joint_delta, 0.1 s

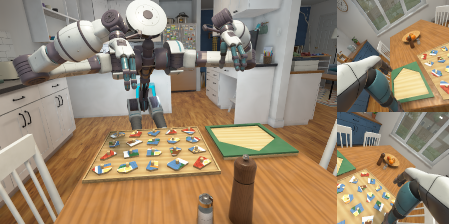R joints 121 56 -61 126 -112 97 -117, 662 -191 293, 1 0 -100, 100 0 1, 119, tips 21 -14 152, 30 130 154, 6 130 155. L joints 111 69 -44 130 75 -98 53, 606 298 319, 1 0 -100, -100 0 -1, 119, tips 22 14 152, 30 -130 154, 6 -130 154. Torso joints 291. Base. Camera 1426 -270 407, -91 28 -31, 30 95 -4

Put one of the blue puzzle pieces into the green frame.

R501500501501502502501500t500500500 L501500501501502498501500 B502500500
